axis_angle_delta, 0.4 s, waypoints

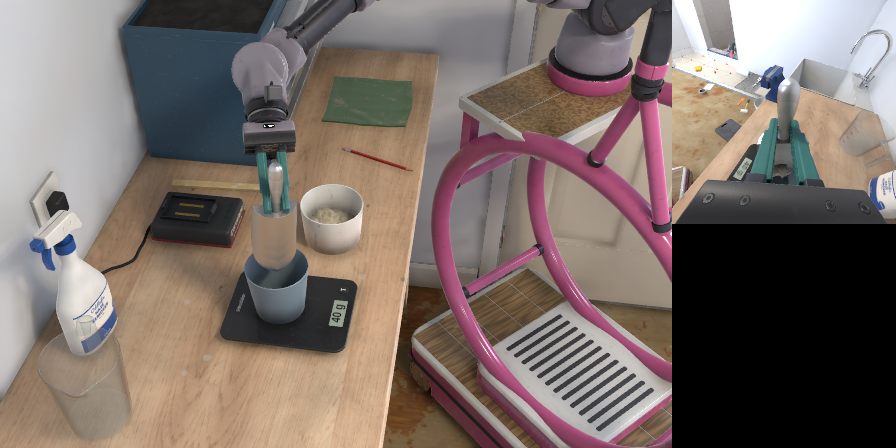R 103 779 267, -79 42 -45, 44 90 6, 16. Camera -726 1230 1061, 62 -42 -67, -58 -82 -2

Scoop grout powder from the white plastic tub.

position: 3.7 0.1 -0.1; rotation: -0.08 0.99 -0.12 14.9; gripper: 0.0
